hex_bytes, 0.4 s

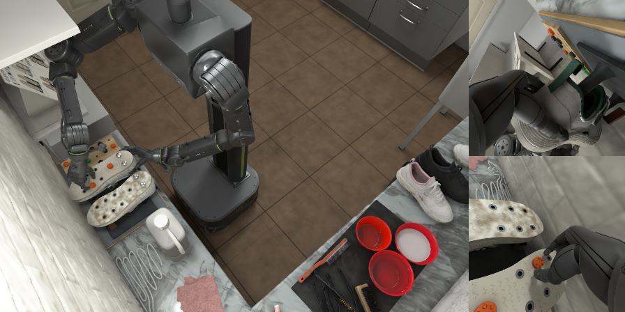R -513 1081 498, 5 100 5, -26 6 -96, 18, tips 13 18 105, 13 60 105, 6 37 56, -8 34 50, -19 35 44. L -425 1146 609, -78 -7 -62, 62 0 -79, 66, tips 14 7 104, 18 -69 106, 4 -73 106, -11 -74 103, -22 -70 92. Base. Camera 1271, 0 87 49, 100 0 0

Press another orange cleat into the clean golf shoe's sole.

7FA75D87D800800800C728008008008008008007F380081A8017FB80C8007FF8247FE7FA7FD8008008005F280080080080080080080080080080D80D800800800800800800800
